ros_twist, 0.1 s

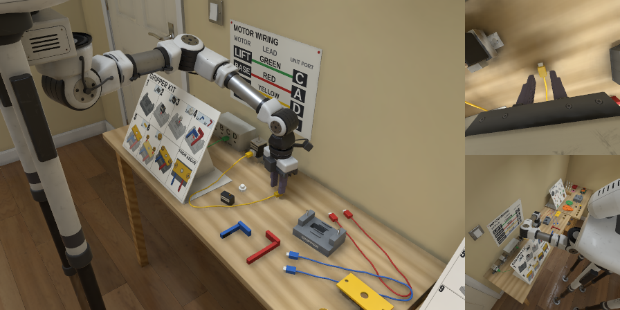R 691 -271 38, 1 1 -100, -15 -99 -1, 30. Base. Camera 10 -909 766, 52 65 -55, 78 -62 0

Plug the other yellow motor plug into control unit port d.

twist: {linear: {x: 0.004, y: 0.001, z: -0.073}, angular: {x: 0.00, y: 0.00, z: 0.00}}
gripper: {position: 0.030}
cmd_vel: {linear: {x: 0.000, y: 0.000}, angular: {z: 0.00}}
